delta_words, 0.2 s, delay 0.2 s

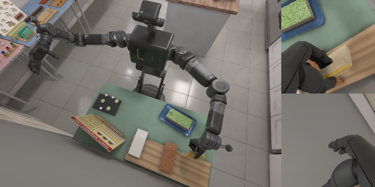R -476 520 409, 66 18 -73, -73 -5 -68, 96, tips 15 -12 123, 21 106 124, 4 106 125, -13 107 122, -28 104 102. L 309 878 0, -21 71 -67, -19 -70 -69, 12, tips 15 -32 124, 24 -59 126, 6 -59 126, -10 -41 64, -22 -39 59. Base. Camera 1993, -2 91 42, 100 2 0

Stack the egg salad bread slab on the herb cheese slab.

R up 1 tipaway 0 L right 20 up 7 away 49 tipaway 2 ccw 17 tipleft 1 close 2t500499500i500501500m500502499l500500500 B500500500
